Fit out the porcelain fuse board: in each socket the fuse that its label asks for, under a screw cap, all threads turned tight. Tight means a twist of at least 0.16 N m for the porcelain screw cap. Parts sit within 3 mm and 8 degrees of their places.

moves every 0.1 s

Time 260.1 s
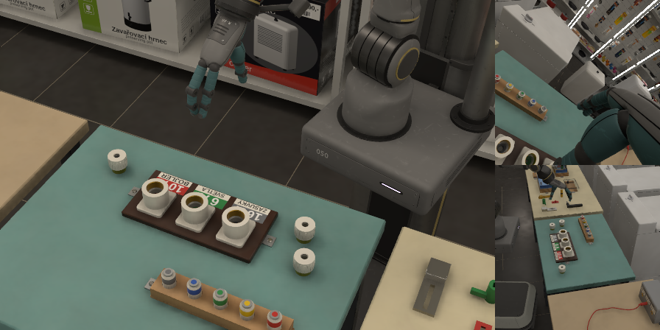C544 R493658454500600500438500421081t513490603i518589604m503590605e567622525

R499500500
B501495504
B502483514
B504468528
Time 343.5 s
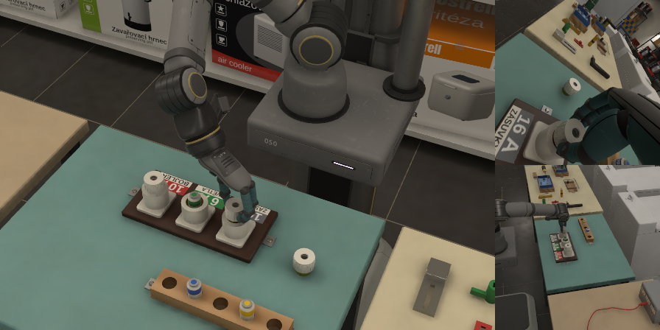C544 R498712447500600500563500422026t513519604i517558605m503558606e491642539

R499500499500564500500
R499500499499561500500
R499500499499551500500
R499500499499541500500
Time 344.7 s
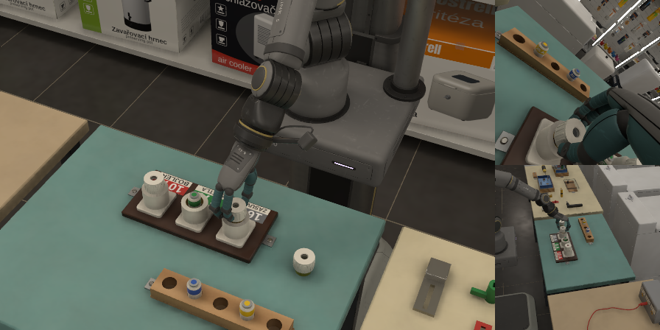C544 R498712447500600501427501431026t512520604i519558605m503558606e534623530

R498500500499560500500
R498500500500564501500e527512454
R499500500500566500500
R499500500500566500500
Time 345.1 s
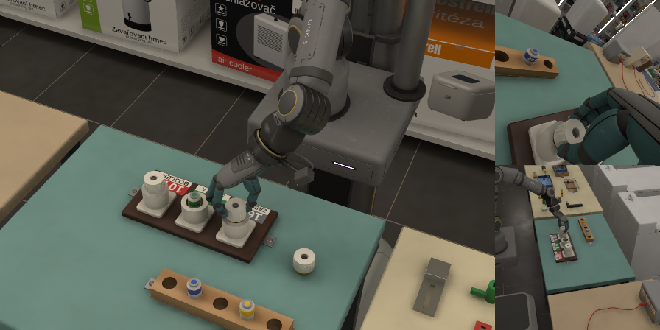C544 R497712447500600500400500497026t511519605i519557605m504558605e542626516

R499500501500566500500t503522493
R500500501500565500500
R500500501500565500500
R500500500500565499500t505523493i498488496
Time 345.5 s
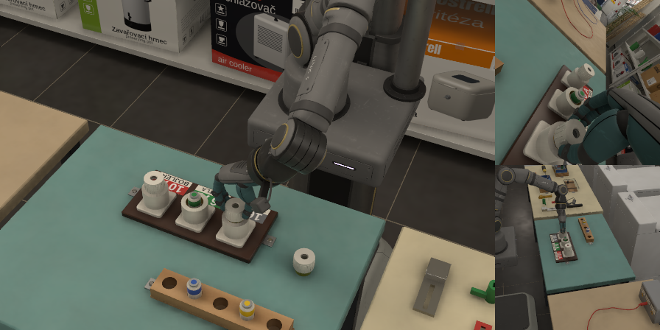C544 R497713447499600500427500568026t511519604i519557605m504558605e546636498

R500500500500561499500
R500499500500554499500
R501499500500542499500
R501499500500530499500
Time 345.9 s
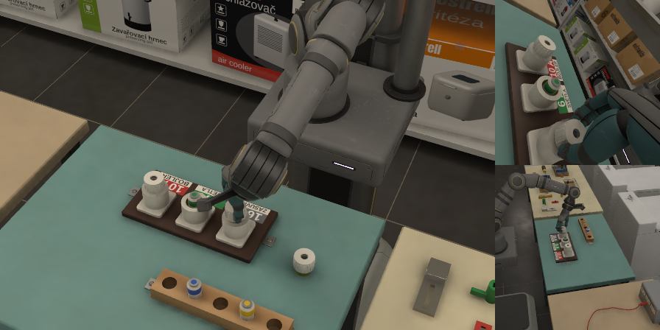C544 R497713448499600501485499599026t511519604i518557605m504558605e541646487

R501499499500518499500
hold
R500499499
hold
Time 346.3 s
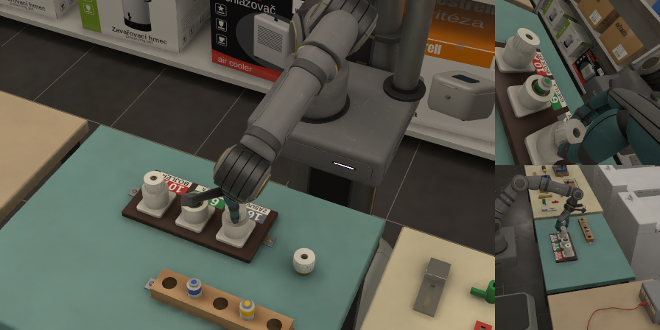C544 R497713448500600501501499600026t512519604i518558605m503558605e539648486

R500499499499500500500
hold
Rt505522493m500492497
Rt505520495i499488497m500493498
Rt502509498i500495499m500497499
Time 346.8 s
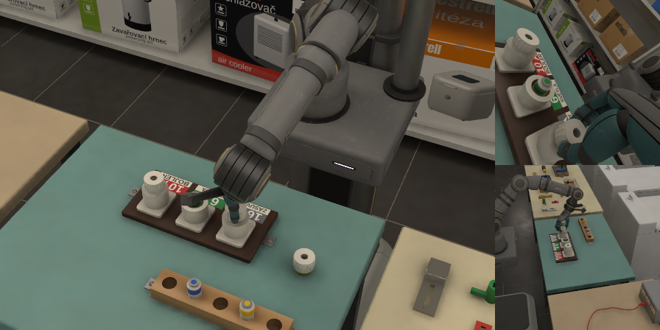C544 R497713448499600501501499600026t512519604i518558605m503558605e539648486

R500499499499499499500t499500500i501500500m501500500
R500499499499497499500t499499500i500501500m501501500
R500499499499494499500t500498500i500501500m500502500
R501499499500487500500t500498500i499502500m500502500
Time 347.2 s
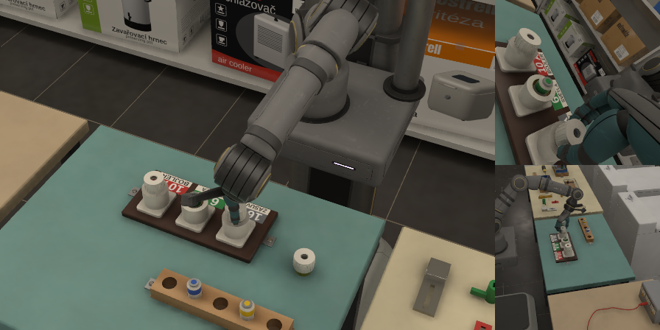C544 R497713447500600500499500600030t511517604i518560605m503560606e539647486

R501499499500479500500t500496500i500504500m500504500
R500498500500468500500t501495500i500508500m500506500
R500498500500458499500i500506500
R500499500500448500500t501498500i500503500
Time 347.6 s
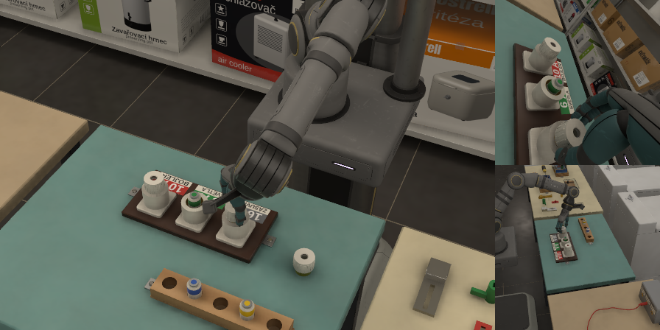C544 R497713447500600500466500594041t512513604i518566605m503566606e543643490

R500499500500440500500
R500499500500434500500
R500499500500432500500
R500500500500432500500
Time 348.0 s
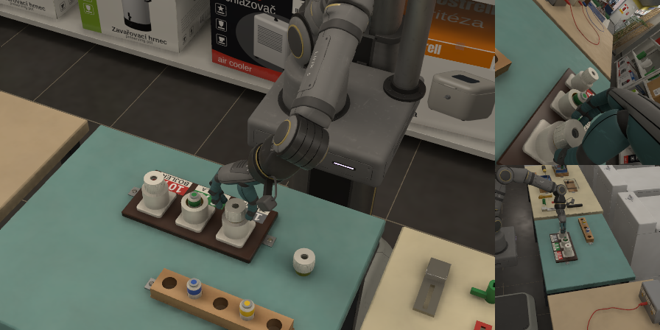C544 R497713447500600500411500545042t512512604i518567605m503567606e546632504

R500500499500432500500
R500500499500432500500
R500500500500432500500
R501500500500439500500
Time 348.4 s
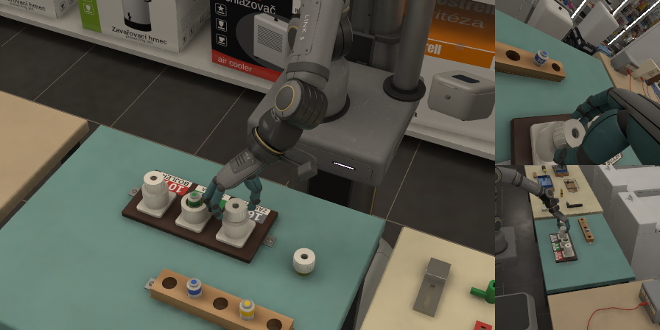C544 R497713447500600501403500475042t512512604i518567605m503567606e538624523

R500500500500450499500
R500500500500458499500
R500499500499462499500
R499499500499465500500
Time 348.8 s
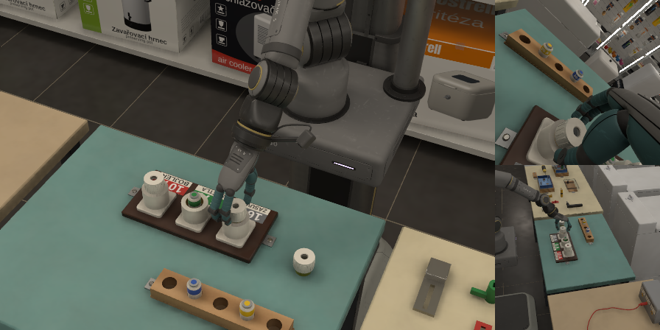C544 R498713447501600501440501420042t512512604i518567605m503567606e533623531

R498498499499467501500e484500508
R498498499499468501500
R499500499500467500500
R499502501501459500500
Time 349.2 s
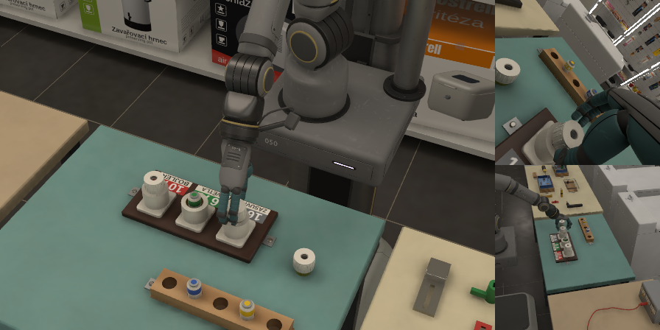C544 R498712447500600499474499403042t512512604i518567605m503567606e525624535

R499502501501449500500
R499502501500438500500
R498502501500433500500
R498502500500432500500
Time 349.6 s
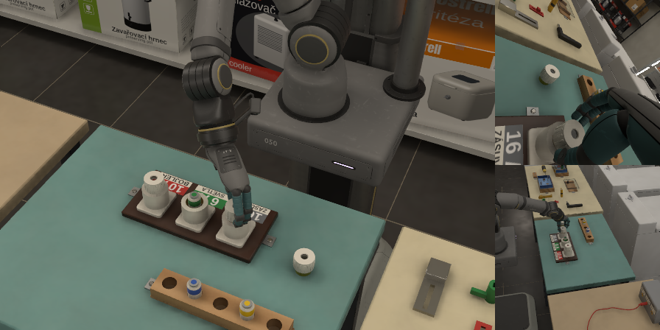C544 R498712447500600500540500409042t512512604i518567605m503567606e496637542

R499501500500432500500
R499501500500432500500
R499501501500431500500e480539448
R500500501500431500500
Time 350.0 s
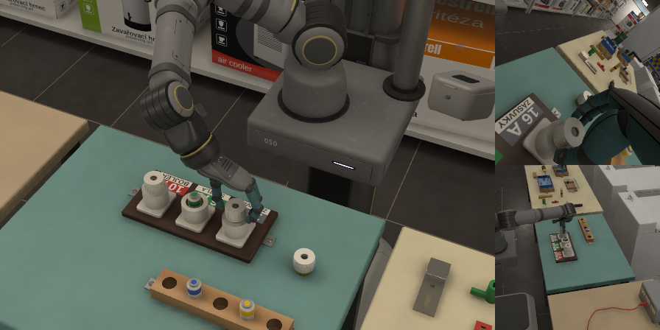C544 R497713447500600500591500458042t512512604i518567605m503567606e481656530

R500499501501431500500e505522440
R500499500501436500500
R500499500501444500500
R500498500500456500500e514506467
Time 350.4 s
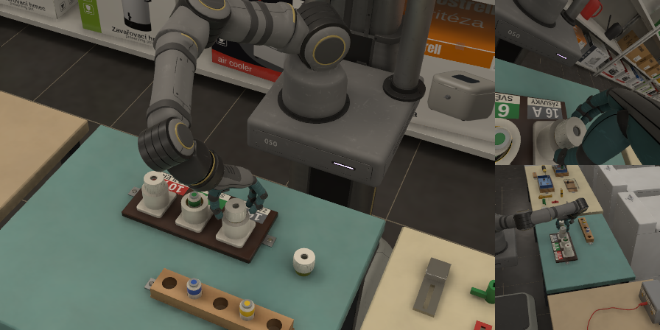C544 R497713447501600500593500536042t512512604i518567605m503567606e483663511

R500498500500468501500e514497478
R500498500500481501500
hold
R500499500500497500500
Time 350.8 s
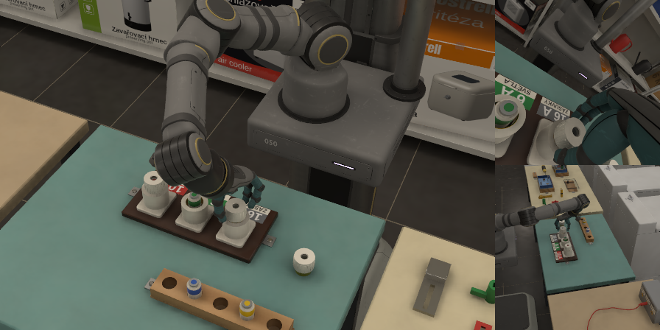C544 R497713447500600500574500567042t512512604i518567605m503567606e486663505

hold
hold
Rt500501500i500499500m500499500
Rt500506500i500495500m500494500
hold
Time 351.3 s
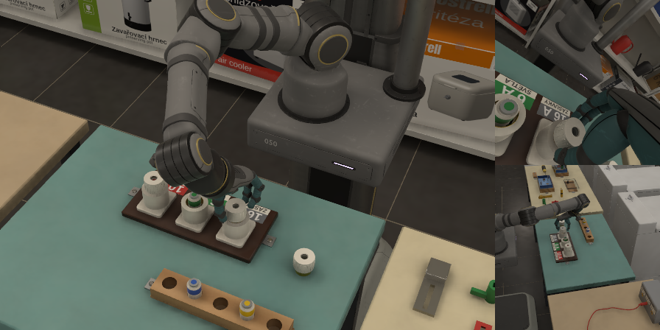C544 R497713447500600500573500568039t512513604i518565605m503565606e486663505

Ri500495500m500494500
Rt500504500i500495500m500494500
Rt500504500i500495500m500494500
Rt500499500i500499500m500499500
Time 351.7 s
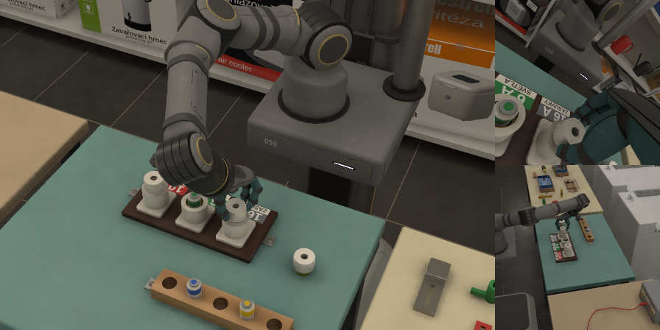C544 R497713447500600500573500568029t512518605i518560606m503559606e486663505

Rt501508498i500495498m500497498
Rt502516496i499490497m500495497
Rt502522494i499486496m500492497
hold
R500499500500505500500i500486496
R500499500500511500500
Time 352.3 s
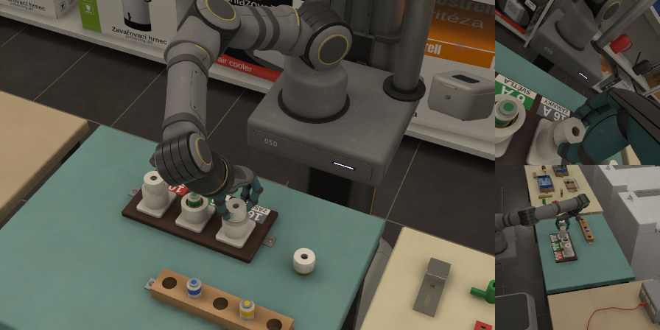C544 R497713447500600500575500566026t512520604i518559605m503558605e486663505

R500500501500523500500
R500500501500535500500e492490524
R500500501500547500500
R500500500500556500500
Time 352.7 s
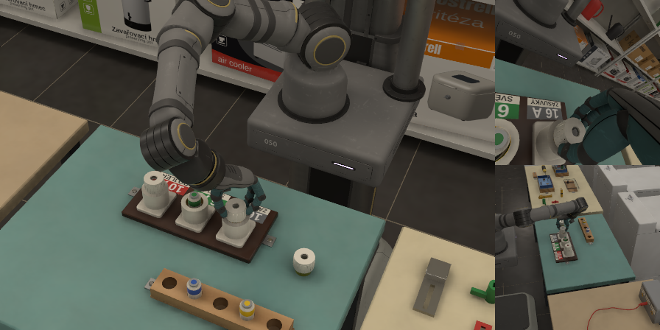C544 R497713447500600500596500529026t512519604i518559605m503558605e484660512

R500499500500562500500
R500499500499564499500e504469554
R500500500499564499500
R500500500499564499500
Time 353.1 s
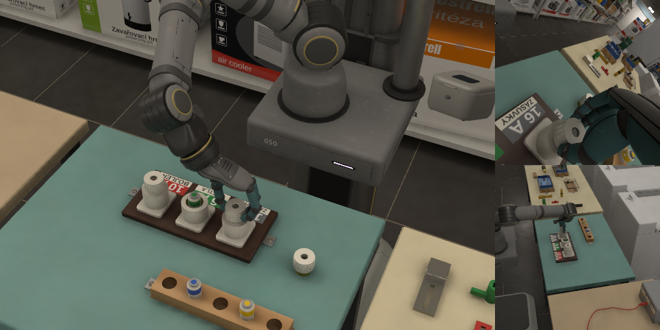C544 R498713447500600500589500455026t512519604i518559605m503558605e484650530

R500500500500565500500
R500499500500565500500
R500499500500564500500
R500499499499564500500
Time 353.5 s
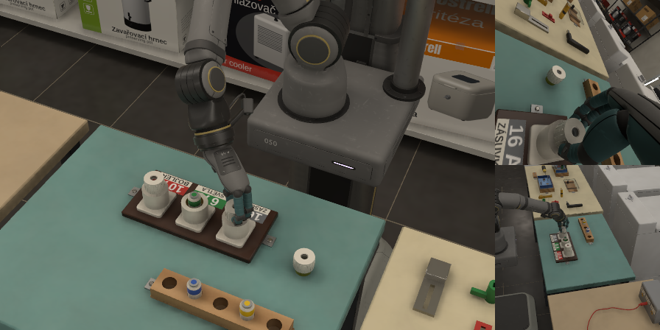C544 R498713447500600500532500405026t511519604i518559605m503558605e499635540

R500499499499557500500t505521494
R500499499499545500500
R499499499500535500500
R500499500500530500500
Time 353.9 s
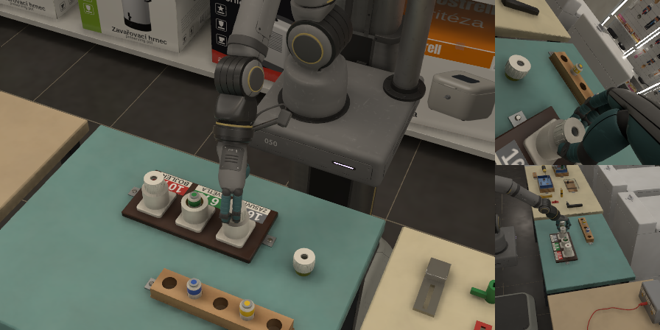C544 R497713447500600500477500403026t512519604i518559605m503558605e523624535

R500500500500528500500
R500501500500528500500
R500500499500528500500
R500500499500528500500
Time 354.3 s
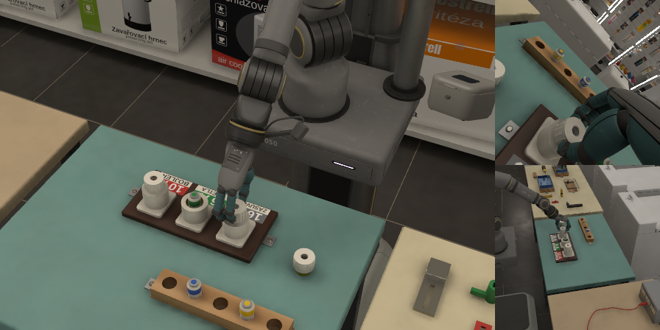C544 R498713448501600500446500416026t513520604i518559605m503558605e533623532

R500499499500528501500
R500499499500534501500
R499499499500546501500
R499499499500557501500
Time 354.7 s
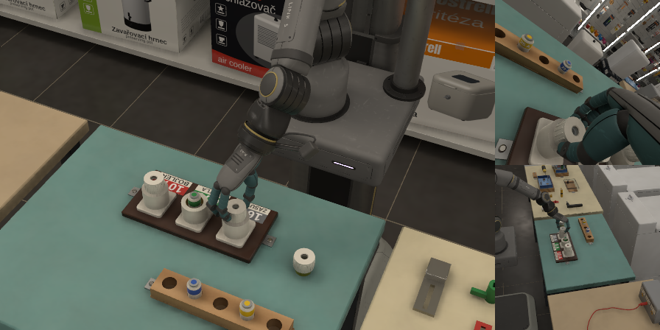C544 R498713448501600500419501441026t513520604i518559605m503558605e535623528

R499499499500563501500e526511456
R499499499500564501500
R499499499500564501500
R499499499500564501500
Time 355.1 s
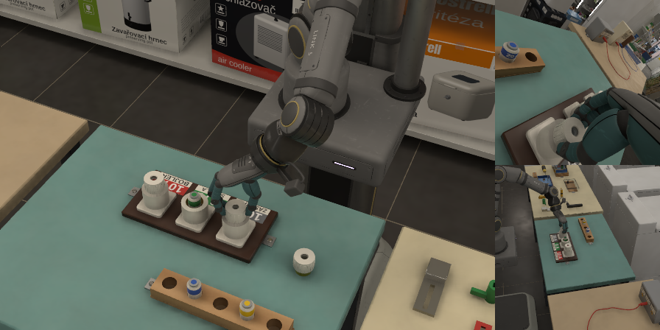C544 R498713448500600500402500522026t513519604i518559605m503557605e544628512

R499499499501565500500
R499499499501563500500
R499499499501559500500
R499499500500552500500
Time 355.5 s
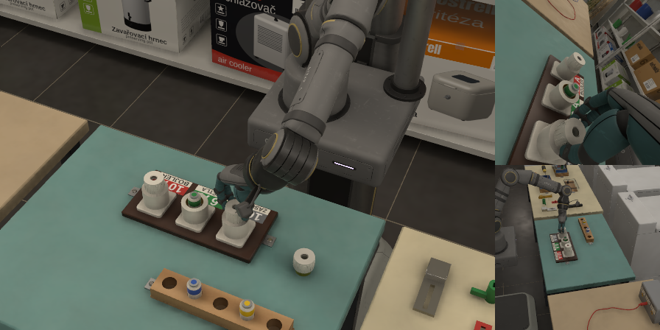C544 R497714447500600500442500582026t509519604i519558605m503558605e546638496

R499499500500545500500
R500498501500539500500
R501498501500533500500t510521494i497489498m501492498
R501498500500527500500
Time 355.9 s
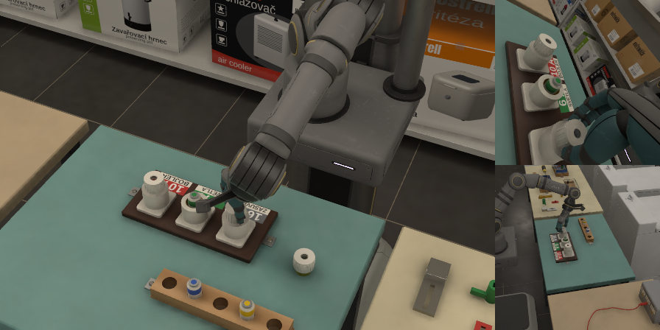C544 R497714447499600500484500599025t506519604i519557605m503558605e542645488

R501498500500521499500t512522494
R502498500500515499500
Rt514522493i498488496
hold
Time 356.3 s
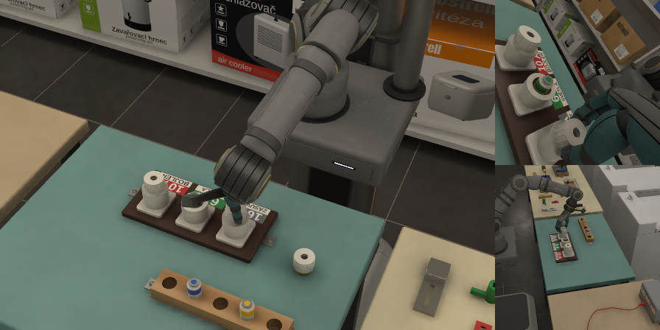C544 R497714448500600500501500600026t507519604i518557605m504558605e539647486

hold
hold
Rt507511498i499494499m500496499
Rt499500500i500499500m500499500
R499498500t499499500i500501500m500501500
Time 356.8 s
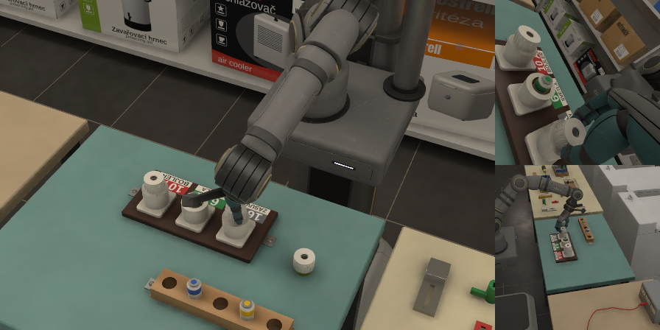C544 R497713448500600500500500600028t507518604i518559606m504559606e539647486

Rt500498500m500501500
Rt501498500i500501500m500502500
Rt501497500i500502500m500503500
Rt503493500i500508499m500508499
Rt504493500i500509499m500508499
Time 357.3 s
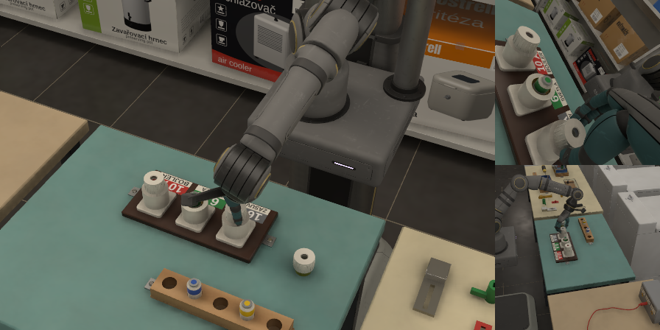C544 R497713447500600500501500600036t508515604i518562605m504563606e539647486

Rt504495501i500507500
hold
Rt502499500
hold
R500498500t501500500
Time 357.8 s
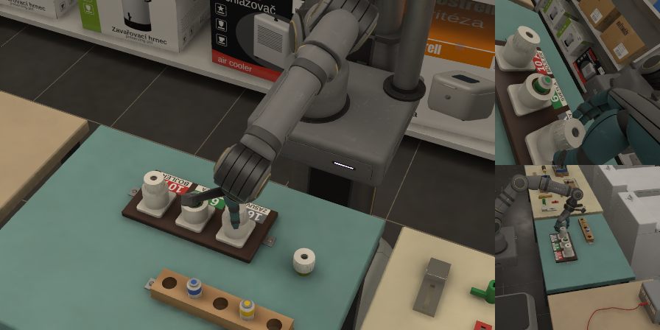C544 R497713447500600500501500600047t512510604i518570605m504569605e539647486

R499494500
R500486500500494500500
R501475499500484500500
R507471496500471500500
